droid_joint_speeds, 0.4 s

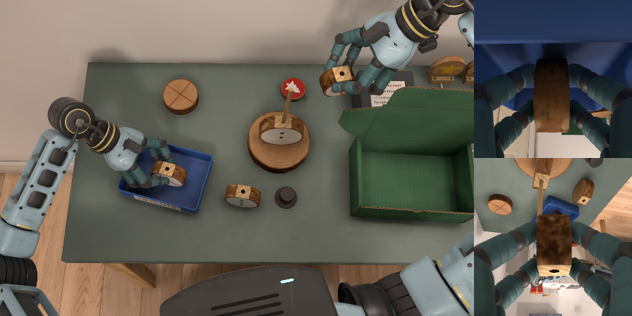R joints -29 122 49 88 -31 91 26, 445 -244 296, -1 55 -83, -100 -3 -1, 19, tips 19 -17 130, 19 18 131, -19 18 131, -19 -17 130. L joints 53 37 -47 92 -79 96 19, 442 90 41, -32 -57 -76, 87 -49 0, 20, tips 19 17 131, 19 -19 131, -19 -18 131, -19 18 131. Torso joints 548. Base. Camera 88 17 975, 35 -9 -93, -21 -98 1

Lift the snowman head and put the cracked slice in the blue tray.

[0.00, 0.00, 0.00, 0.00, 0.00, 0.00, 0.00, 0.96, 0.000, 0.000, 0.000, 0.000, 0.000, 0.000, 0.000, 0.000, 0.000, 0.000, 0.000, 0.000, 0.00, 0.00, 0.00, 0.00, 0.00, 0.00, 0.00, 0.67, 0.000, 0.041, 0.004, 0.000, -0.051, 0.009, 0.000, -0.051, 0.009, 0.000, 0.049, 0.009, 0.000, 0.000, 0.000, 0.000]
